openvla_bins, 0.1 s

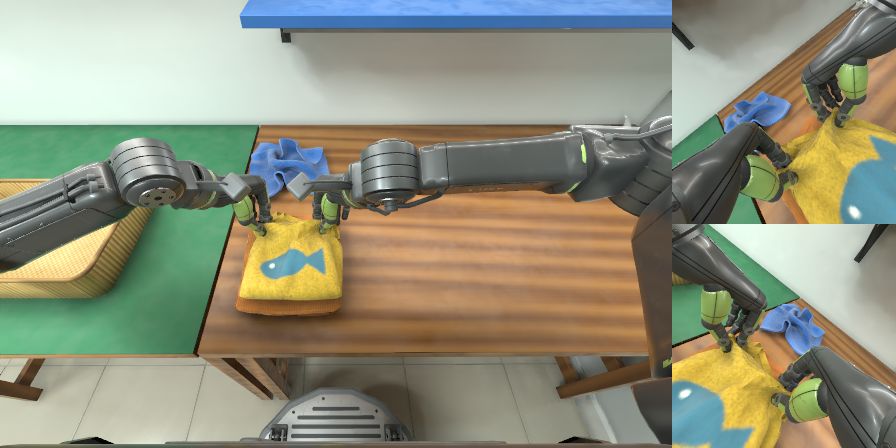R -24 0 534, -19 68 71, -35 -72 60, 5, tips 18 38 124, 22 57 127, 4 58 126, -13 48 121, -28 49 110. L -135 1 535, 18 68 71, -33 72 -61, 1, tips 18 -34 124, 22 -51 126, 7 -49 125, -12 -47 122, -28 -49 110. Base. Head 0 52. Camera 489, 0 -62 -78

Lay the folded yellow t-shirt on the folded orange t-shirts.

128 128 128 128 128 128 0 126 106 137 129 146 133 128 140 130 127 139 129 128 137 128 128 128 128 128 128 128 1 126 148 136 129 110 134 128 114 131 128 118 128 128 120 128 128 128 128 128 128
